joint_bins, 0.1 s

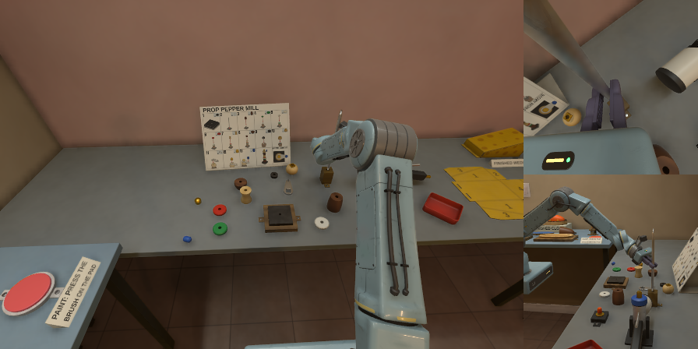R joints 13 53 12 82 69 -37 137, 807 -149 189, 76 -46 -46, -51 -86 1, 10. Torso joints 571. Camera 24 181 738, 75 -3 -66, -5 -100 0

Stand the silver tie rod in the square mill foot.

129 122 131 140 118 127 137 0 128
